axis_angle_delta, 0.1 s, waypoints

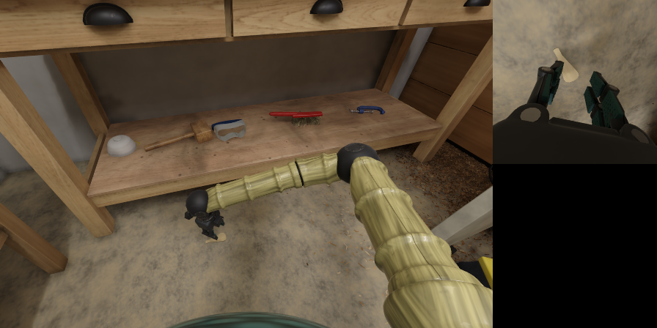R 621 108 80, 20 -10 -97, 88 -41 22, 50. Base. Head -2 42. Camera 134 -3 868, 74 -3 -67, -4 -100 0

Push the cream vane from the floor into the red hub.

position: 0.1 -0.3 -0.2; rotation: 0.32 0.30 0.90 10.6
base: 0.0 0.0 0.0
head: -0.2 0.0
